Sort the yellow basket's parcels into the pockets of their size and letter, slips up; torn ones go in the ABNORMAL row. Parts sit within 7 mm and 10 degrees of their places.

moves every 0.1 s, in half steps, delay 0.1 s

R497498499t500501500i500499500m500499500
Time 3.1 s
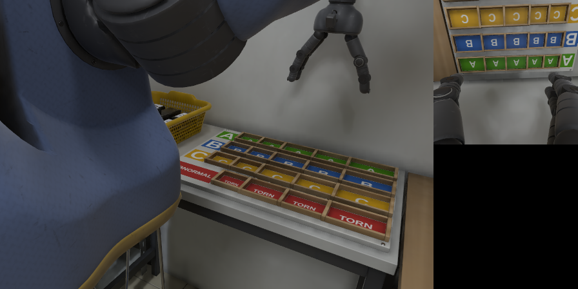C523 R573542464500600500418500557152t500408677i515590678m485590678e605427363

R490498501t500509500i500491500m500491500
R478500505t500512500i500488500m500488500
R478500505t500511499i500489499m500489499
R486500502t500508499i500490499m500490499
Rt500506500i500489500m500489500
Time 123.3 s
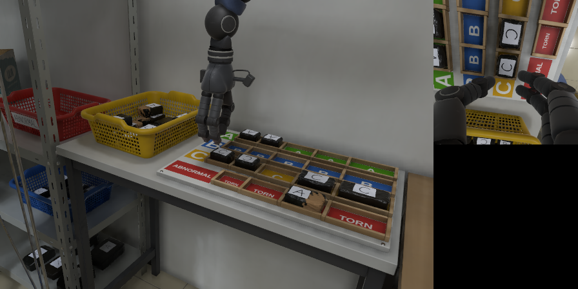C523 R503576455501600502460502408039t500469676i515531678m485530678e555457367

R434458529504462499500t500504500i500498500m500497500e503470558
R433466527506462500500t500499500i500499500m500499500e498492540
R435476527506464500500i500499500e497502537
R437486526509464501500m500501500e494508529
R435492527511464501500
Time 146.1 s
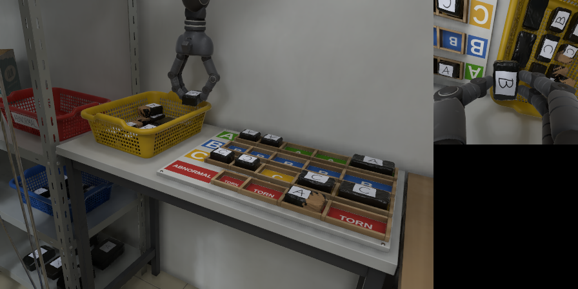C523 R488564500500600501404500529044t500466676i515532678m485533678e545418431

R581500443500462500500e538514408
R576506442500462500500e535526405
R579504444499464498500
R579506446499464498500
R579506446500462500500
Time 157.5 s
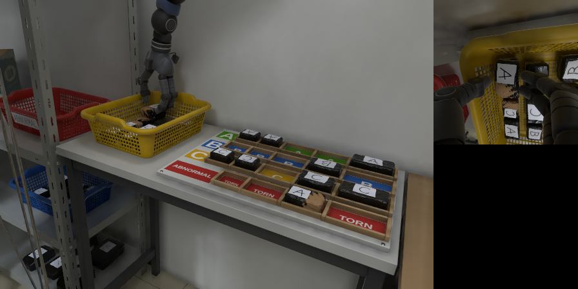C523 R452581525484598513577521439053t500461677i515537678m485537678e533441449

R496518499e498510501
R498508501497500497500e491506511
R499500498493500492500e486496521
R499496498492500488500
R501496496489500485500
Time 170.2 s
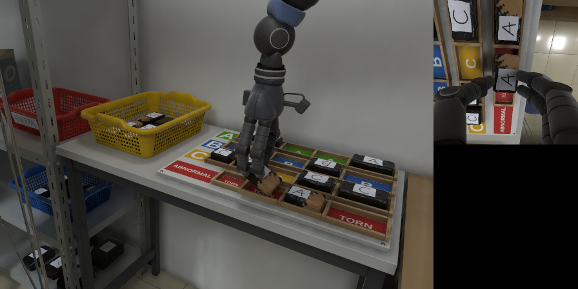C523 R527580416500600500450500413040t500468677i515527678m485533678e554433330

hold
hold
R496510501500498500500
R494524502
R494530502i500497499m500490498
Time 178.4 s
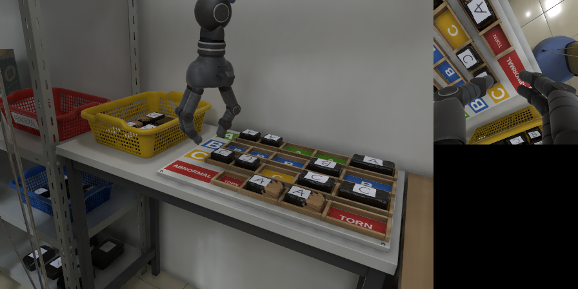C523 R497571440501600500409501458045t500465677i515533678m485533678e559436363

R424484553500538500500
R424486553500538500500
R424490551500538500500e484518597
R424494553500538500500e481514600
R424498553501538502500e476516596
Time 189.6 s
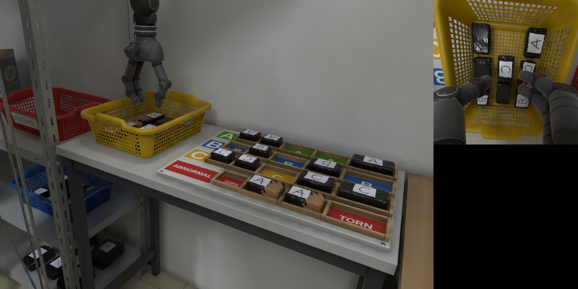C523 R452569496500600500413500549049t500464677i515535678m485536678e537442443

R497500499
R496512499
R496530499
R497550499
R499560498503500501500e497538490
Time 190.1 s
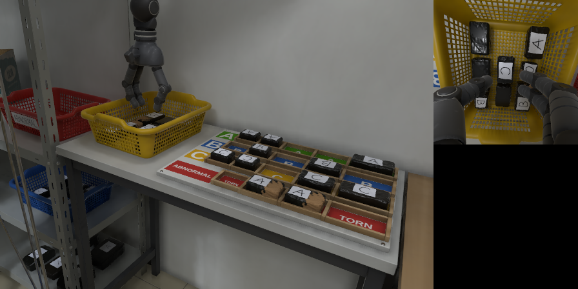C523 R452573496500600500413500549049t500464677i515535678m485536678e536445443

R499560496e497536490
R499548498502498499500e496534493
R496538499e498532492
R496532499e498524494
R497526499
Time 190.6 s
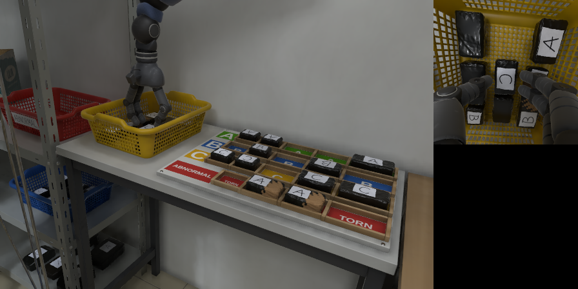C523 R452587496500600501412499548049t500464677i515535678m485536678e534454442

R497520499t500504500i500496500m500496500
R497512499t500511500i500488500m500488500
R498504501t500503500i500498500m500498500
Rt500504499i500497499m500498499
Rt500507497i500496498m500496498
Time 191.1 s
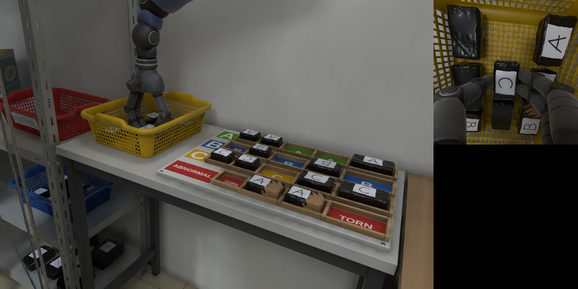C523 R452591496500600501412499548044t500466677i515533679m485533679e534457442

hold
Rt500509498i500493499m500493499
R497496499i500493499
R497480499
R497460499
R498432501500496500500
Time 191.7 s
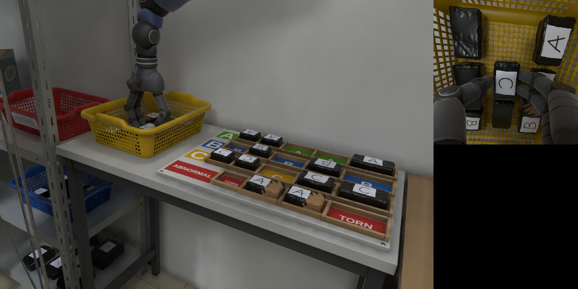C523 R452589496500600501412499548043t500467677i515533678m485533678e534456442

R497412499500488500500e515440500
R506406494500476500500e519428494
R517412486498466501500
R536434474498462501500
R551456463497462499500
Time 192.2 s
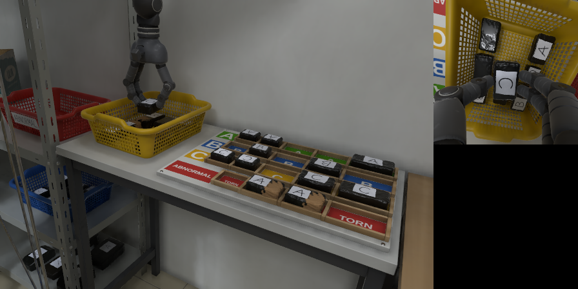C523 R455568494499600501405499531043t500467677i515533678m485533678e538441440

R568478449499462498500
R576492442500462500500e545472410
R584498440500462500500
R582498441498462501500
R584502440497462499500
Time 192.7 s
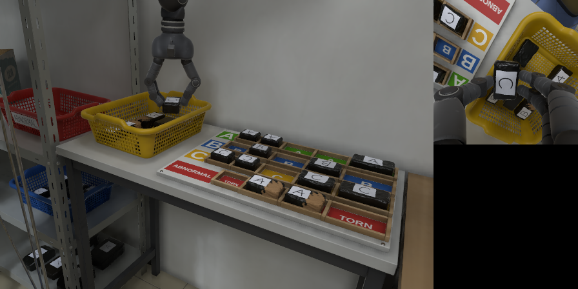C523 R475564480499600501400500497043t500467677i515533678m485533678e549432420

R586502439499462498500e533484393
R585504438499462498500e531482392
R583506438500462500500e525484392
R583510438499462498500
R584510442499462498500
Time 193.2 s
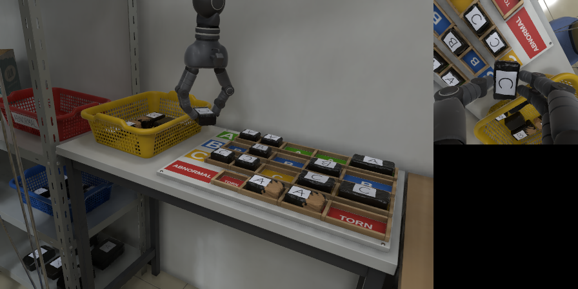C523 R498566464499600500407500463043t500467677i515533678m485533678e557429393

R584514440499462498500
R586514439500462500500e509492395
R585514438502462499500
R583514438501462497500e498512394
R583516438499462498500e496520394
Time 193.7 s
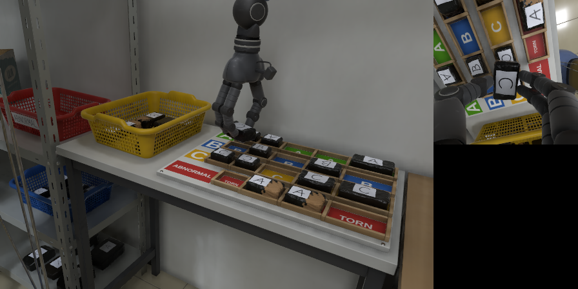C523 R520571448500600501425500434043t500467677i515533678m485533678e559427367

R584516440499462498500e493512410
R576518447499464498500e493502431
R563522455499470498500e495498449
R541528470499482498500
R517526486499492498500
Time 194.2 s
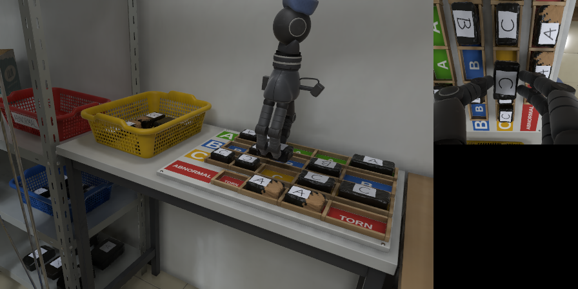C523 R540577434500600500449500414043t500467677i515533678m485533678e558429347

R501516496
R497504499
R498496501502500499500
hold
hold
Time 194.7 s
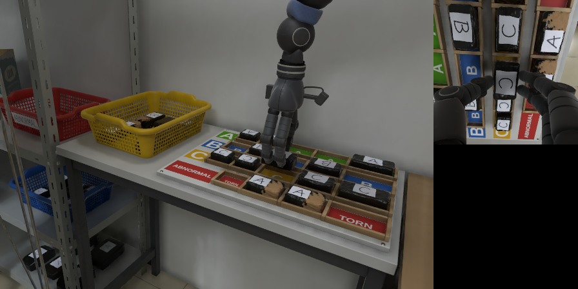C523 R542580433501600501451501413043t500467677i515533678m485533678e557430346

hold
hold
hold
R496496501
hold
hold
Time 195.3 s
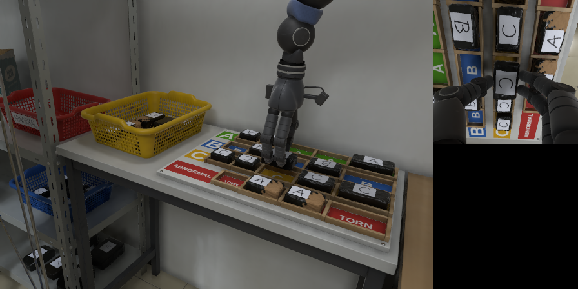C523 R542580434501600501451501413043t500467677i515533678m485533678e557430346

hold
R499512498
R499526498498500501500
R499530498
R497526499
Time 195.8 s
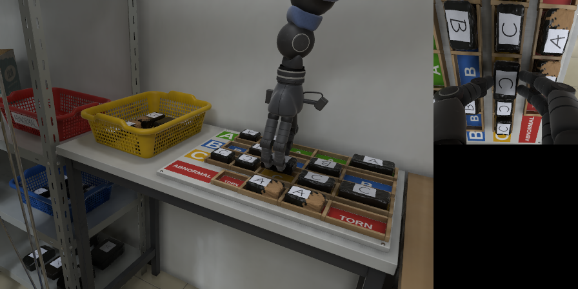C523 R542584434500600500451500413043t500467677i515533678m485533678e558432347

R497522499
R496518499t500506499i500495499m500495499
R496510499t500502500i500498500m500498500
R497502499t500499500i500501500m500501500
Rt500498500i500502500m500502500e498510494
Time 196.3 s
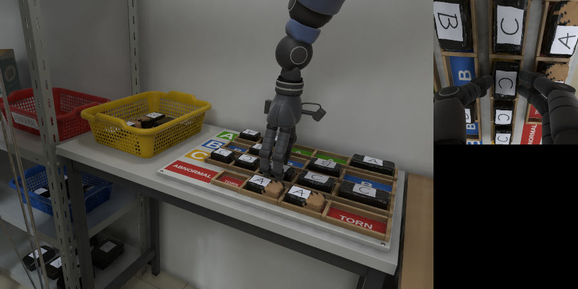C523 R542589433500600500451500413044t500466677i515533678m485533679e558435350

Rt500497500i500503500m500504500
Rt500497500i500503500
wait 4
R496498499
hold
hold
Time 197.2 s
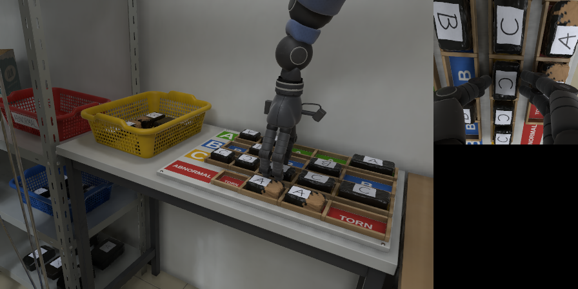C523 R542589433500600500451500413052t500462677i515537678m485537679e557436349

R497496499
hold
R497486499
R497470499
R490452507500504500500t500501500i500498500m500498500
R477442522501512502500
R462446539501520502500
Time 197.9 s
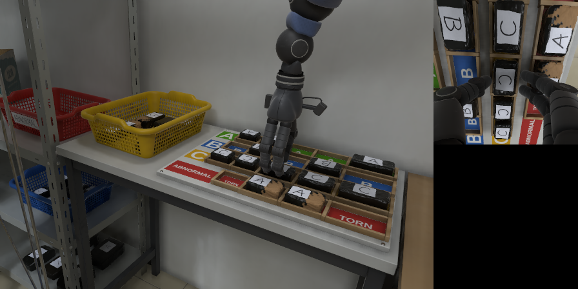C523 R541584434500600500450500414052t500462677i515537678m485537679e557434347

R448462554501530502500e506494546
R437474566501536502500
R434480569503538501500
R431482566503538501500
R432480563503538501500
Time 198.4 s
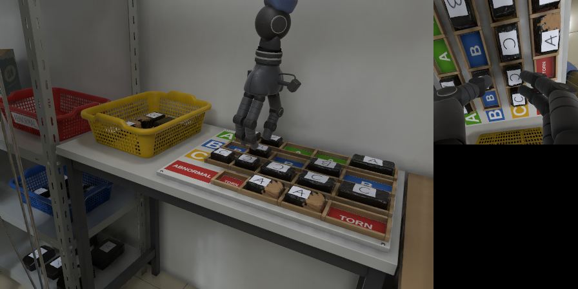C523 R528575448499600502429500430050t500463677i515535678m485535679e559433358

R433478567503538501500e500504573
R432482565501538502500
R432480570503538501500
R431482568503538501500
R434482565503538501500
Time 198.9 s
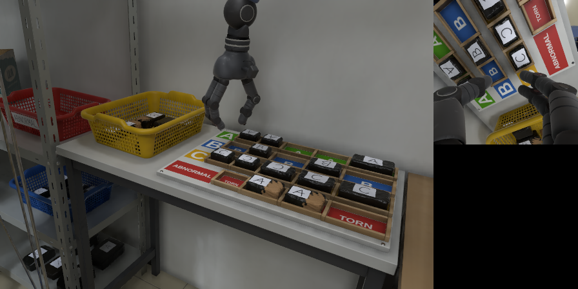C523 R511571465499600504409500459050t500463677i515535678m485535679e559435377

R434484565503538501500e490510574
R432488565504538501500e488508575
R433492567506536500500
R433494567506536500500
R432498565506538500500
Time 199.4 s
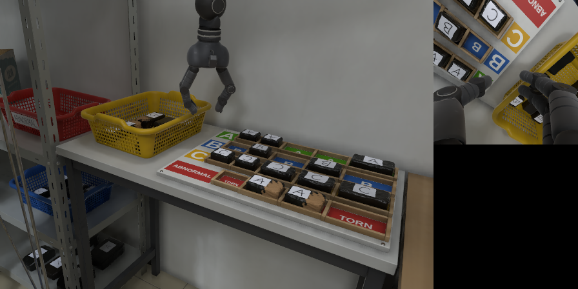C523 R494568483500600508400500492050t500463677i515535678m485535679e555438398

R432500565506538500500
R432502565506538500500e470524579
R434500565508538498500e467518582
R431500566508538498500e462520585
R434500563508536498500e459520582
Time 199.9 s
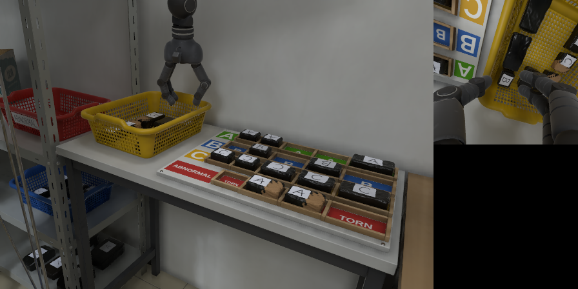C523 R478568500503599513403500526050t500463677i515535678m485535679e548444420

R440500557506532498500
R453498544503526497500
R465498530503518497500
R478498517504510499500
R490498507502504499500
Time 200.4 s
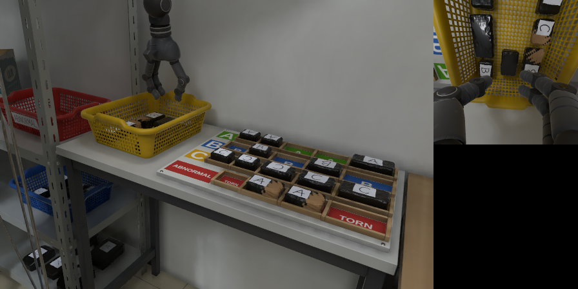C523 R464569514509598515414500550050t500463677i515535678m485535679e538448439

hold
hold
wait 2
R497498499
R499498498
hold
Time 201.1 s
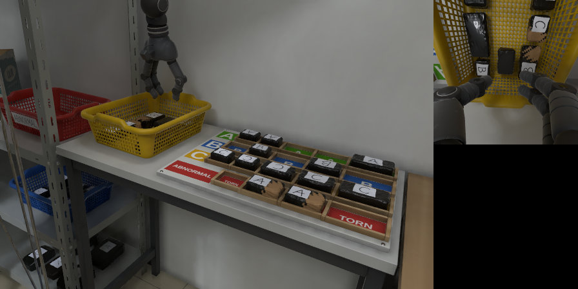C523 R463569515509598516414500552050t500463677i515535678m485535679e537448440

hold
hold
R496514501
R496532501
R497552499
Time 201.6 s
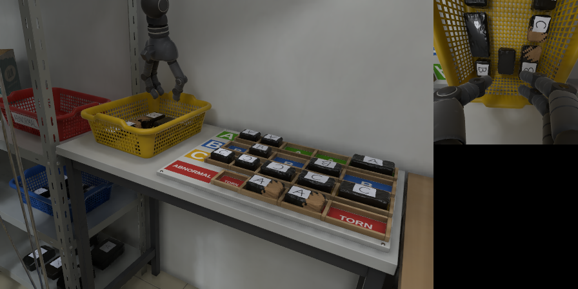C523 R464570515509598516414500552050t500463677i515535678m485535679e537449440

R497562499500502500500e494540494
R497562499e492538496
R496552499e494532495
R496540499
R496532499
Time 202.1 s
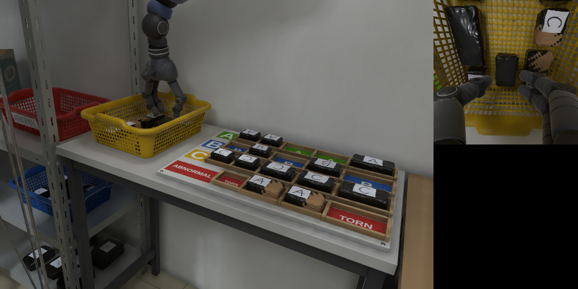C523 R464585515509598515415500553050t500463677i515535678m485535679e535458440

R497526499
R497522499t500505500i500495500m500495500
R497514499t500513500i500489500m500488500
Rt500504499i500499500m500497499
Rt500504498
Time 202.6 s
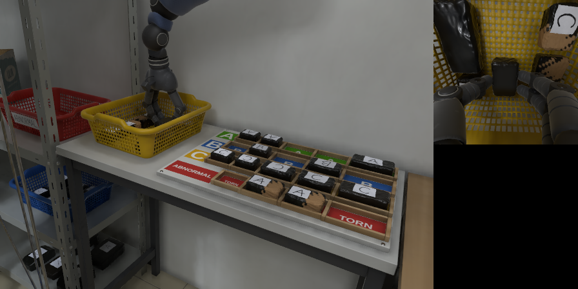C523 R464591515509598516415499553044t500465678i515531678m485532679e534463439

Ri500499499
Rm500498499
hold
R496502499499500498500
R496486499
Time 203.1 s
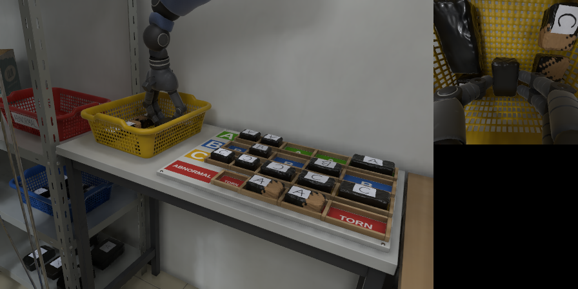C523 R464591515508598516415499552044t500465676i515531678m485533678e534463438

R496466499
R496434501499494498500e508458506
R497410499497488499500e517442501
R502398487496480501500e522432491
R505402469490476503500e528432481
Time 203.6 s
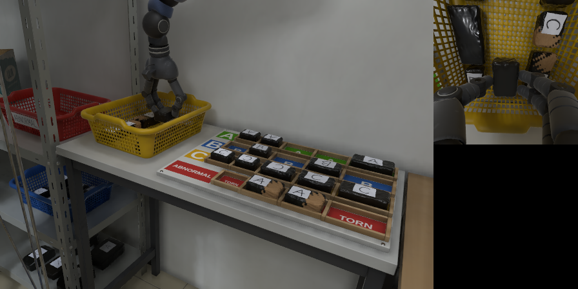C523 R464580515508598516413499549045t500465676i515532678m485533678e536455439

R516422443480480509500e529436472
R518448419468490512500e525424480
R524472404464498513500e522438476
R524486402462504514500e518448478
R524496398462506514500e517456476
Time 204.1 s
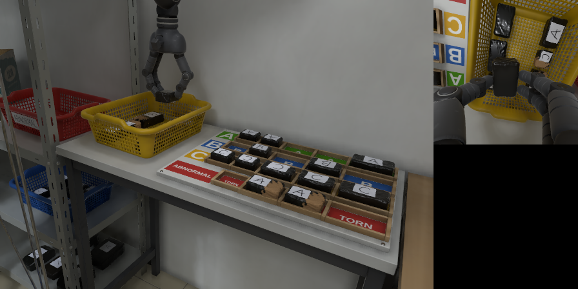C523 R468563499499600499407500537045t500465676i515532678m485533678e543437433

R524494398463506516500e514466479
R523496399463506516500e512464479
R525498400463508516500e511478482
R524504398461506516500e511500476
R524510398461506516500e511518474
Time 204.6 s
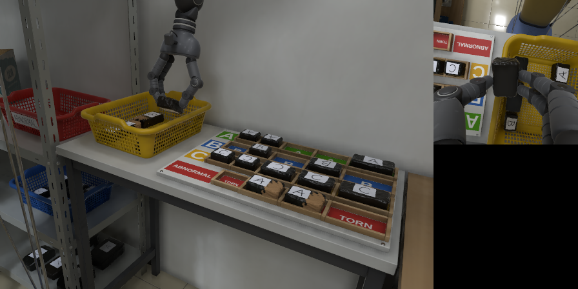C523 R474562472485594469409500542045t500465676i515532678m485533678e547428427

R524510398464506518500e511520469
R524512398464506518500e505508484
R521522407466506517500e497506509
R519532421466504517500
R514548443466504517500
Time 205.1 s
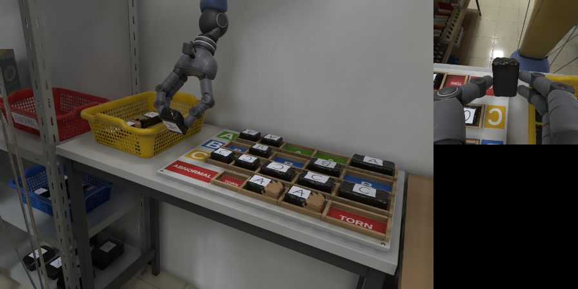C523 R480566445469576443412500547045t500465676i515532678m485533678e549430422

R508564466467502517500
R503566484471500513500e451574576
R499560496478498511500e445556584
R496546499487498506500e453530571
R497532499e471518543
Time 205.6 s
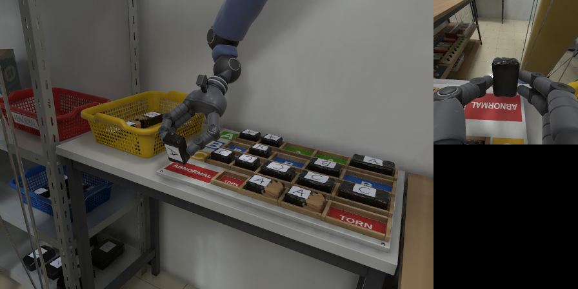C523 R482581437459553426413499548045t500465676i515532678m485533678e540446436

R499516498e488508514
R497504499501500497500e496502501
hold
hold
R498498501
